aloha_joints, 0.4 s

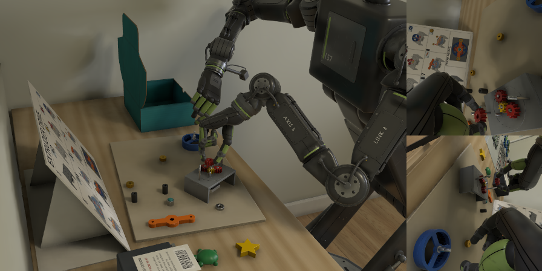R joints 60 74 -84 128 56 -31 -31, 415 -202 905, 54 -7 -84, 12 99 0, 16, tips 15 25 125, 15 69 126, 6 44 74, -10 40 66, -21 39 59. L joints 31 13 -48 118 4 -95 4, 457 42 914, 27 34 -90, -77 64 1, 9, tips 15 -31 124, 15 -64 126, 7 -45 63, -10 -43 56, -22 -42 51. Torso joints 445. Base. Camera 826 994 1529, -30 -83 -48, -95 32 5
[0.549, 0.220, -0.834, 2.051, 0.069, -1.666, 0.063, 0.09, 0.015, -0.031, 0.124, 0.015, -0.064, 0.126, 0.007, -0.045, 0.063, -0.010, -0.043, 0.056, -0.022, -0.042, 0.051, 1.041, 1.283, -1.462, 2.226, 0.985, -0.533, -0.533, 0.17, 0.015, 0.025, 0.125, 0.015, 0.069, 0.126, 0.006, 0.044, 0.074, -0.010, 0.040, 0.066, -0.021, 0.039, 0.059, 0.445, 0.000, 0.000, 0.000]

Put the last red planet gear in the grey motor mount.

[0.513, 0.229, -0.853, 2.037, 0.038, -1.626, 0.082, 0.00, 0.016, -0.039, 0.122, 0.016, -0.056, 0.123, 0.007, -0.045, 0.063, -0.010, -0.042, 0.056, -0.022, -0.041, 0.052, 1.041, 1.283, -1.462, 2.226, 0.985, -0.533, -0.532, 0.17, 0.015, 0.025, 0.125, 0.014, 0.068, 0.126, 0.006, 0.044, 0.074, -0.010, 0.040, 0.065, -0.021, 0.039, 0.059, 0.445, 0.000, 0.000, 0.000]
